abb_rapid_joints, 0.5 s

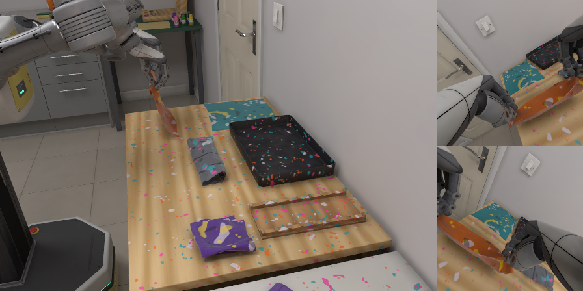R joints 100 55 -81 115 -108 77 -95, 550 -68 991, -3 2 -100, 100 2 -3, 0, tips 18 49 133, 26 59 136, 7 57 135, -11 53 131. L joints 55 42 -37 139 50 -112 83, 546 112 994, -2 -14 -99, -100 -1 2, 0, tips 18 -47 133, 25 -59 136, 6 -58 135, -11 -52 132. Torso joints 632. Base. Camera 528 -1284 1427, 16 86 -49, 98 -20 -4
T_ROB_R: MoveAbsJ [100.1,54.8,-80.5,115.3,-108.4,77.4,-94.7], vmax, fine, tool0;
T_ROB_R: g_MoveTo 0.0;
T_ROB_R: Set_thumb [18.4,49.0,132.7];
T_ROB_R: Set_index [26.3,59.3,135.6];
T_ROB_R: Set_middle [7.2,57.0,134.6];
T_ROB_R: Set_ring [-11.2,52.6,131.5];
T_ROB_L: MoveAbsJ [55.2,42.5,-36.8,138.8,50.4,-112.3,83.2], vmax, fine, tool0;
T_ROB_L: g_MoveTo 0.0;
T_ROB_L: Set_thumb [18.0,-46.6,133.3];
T_ROB_L: Set_index [25.5,-59.0,136.3];
T_ROB_L: Set_middle [6.2,-57.9,135.2];
T_ROB_L: Set_ring [-11.0,-52.3,131.8];
Set_torso [632.5];
Set_base [0.0,0.0,0.0];

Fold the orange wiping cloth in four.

T_ROB_R: MoveAbsJ [103.5,56.3,-78.4,112.8,-103.2,79.2,-98.9], vmax, fine, tool0;
T_ROB_R: Set_thumb [20.4,72.4,120.8];
T_ROB_R: Set_index [22.0,42.5,128.4];
T_ROB_R: Set_middle [6.1,49.6,130.9];
T_ROB_L: MoveAbsJ [64.2,49.1,-38.5,137.7,61.1,-108.0,88.1], vmax, fine, tool0;
T_ROB_L: Set_thumb [19.0,-60.0,128.3];
T_ROB_L: Set_index [22.8,-47.0,131.3];
T_ROB_L: Set_middle [6.4,-54.3,133.2];
Set_base [0.0,0.1,0.0];
